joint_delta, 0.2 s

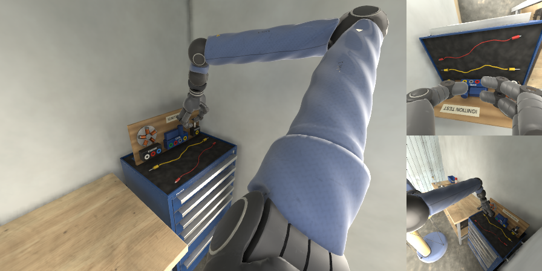R joints 28 123 -26 119 -69 6 44, 494 -780 265, 29 -28 -91, 43 89 -14, 23, tips 0 -24 159, 15 22 160, -15 22 160. Torso joints 717. Base. Head -64 27. Camera 92 -90 603, 39 -80 -46, -90 -44 0

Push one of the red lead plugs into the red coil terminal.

R484484470419490533595501t500500500i500500500m500500500 B500500500
